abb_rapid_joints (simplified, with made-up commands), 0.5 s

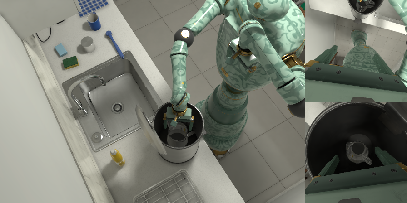R joints 90 -13 -100 49 -108 77 -15, 520 144 318, 18 24 -95, 82 -57 1, 110. L joints 137 37 -81 110 -92 137 -147, 249 140 656, 0 0 -100, 0 -100 0, 110. Torso joints 587. Camera 776 520 1678, -14 -37 -92, -87 48 -6
T_ROB_R: MoveAbsJ [90.3,-13.0,-100.0,48.9,-107.8,76.8,-14.7], v10, fine, tool0;
T_ROB_R: g_MoveTo 110.0;
T_ROB_L: MoveAbsJ [137.1,36.7,-81.4,109.9,-92.1,137.2,-147.4], v10, fine, tool0;
T_ROB_L: g_MoveTo 110.0;
Set_torso [587.1];

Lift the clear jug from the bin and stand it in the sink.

T_ROB_R: MoveAbsJ [91.7,-12.8,-100.7,49.6,-106.4,76.8,-14.3], v30, fine, tool0;
T_ROB_L: MoveAbsJ [138.3,36.3,-81.7,108.7,-92.2,138.3,-148.7], v30, fine, tool0;
Set_torso [568.5];
